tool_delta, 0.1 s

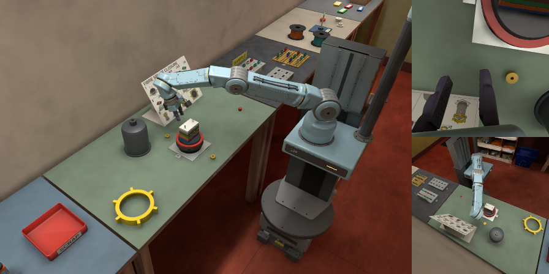R -129 946 1222, 29 95 -9, -28 -1 -96, 38. Camera 1040, 0 66 75, 100 0 0

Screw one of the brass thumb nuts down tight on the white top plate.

R485516509512488453500
